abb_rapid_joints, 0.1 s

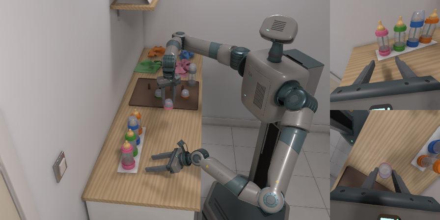R joints 86 66 -85 129 -90 93 153, 459 -338 145, -1 -1 -100, 100 -1 -1, 51. L joints 37 32 -55 111 20 -44 31, 690 28 58, 71 -56 -43, -61 -79 0, 76. Torso joints 737. Base. Camera 1009 1047 1111, -29 -77 -57, -94 35 1
T_ROB_R: MoveAbsJ [86.3,66.2,-84.7,128.8,-90.0,92.9,153.3], vmax, fine, tool0;
T_ROB_R: g_MoveTo 51.3;
T_ROB_L: MoveAbsJ [37.0,32.4,-55.2,110.6,20.5,-43.7,31.2], vmax, fine, tool0;
T_ROB_L: g_MoveTo 76.5;
Set_torso [736.8];
Set_base [0.0,0.0,0.0];

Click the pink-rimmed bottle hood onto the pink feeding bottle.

T_ROB_R: MoveAbsJ [88.0,55.4,-83.4,120.0,-88.7,95.2,155.4], vmax, fine, tool0;
T_ROB_R: g_MoveTo 49.8;
T_ROB_L: MoveAbsJ [37.0,32.4,-55.2,110.7,20.5,-43.6,31.1], vmax, fine, tool0;
Set_base [0.1,-0.2,0.0];
